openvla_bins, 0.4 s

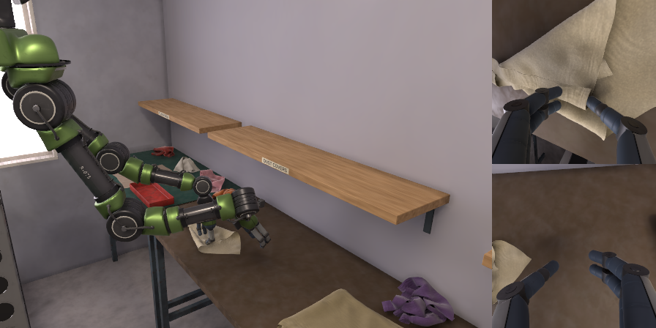R 42 256 1324, 39 72 57, 61 27 -75, 44, tips 0 -31 145, 12 30 147, -12 30 147. L -166 296 1567, -15 76 63, 48 62 -63, 36, tips 0 27 146, 12 -26 147, -12 -26 146. Base. Camera 1607, 0 -94 -33

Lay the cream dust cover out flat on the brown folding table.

127 127 128 128 128 128 90 128 128 128 128 128 128 128 128 128 127 128 128 128 128 128 72 128 128 128 128 128 128 128 128 128 128 128 128
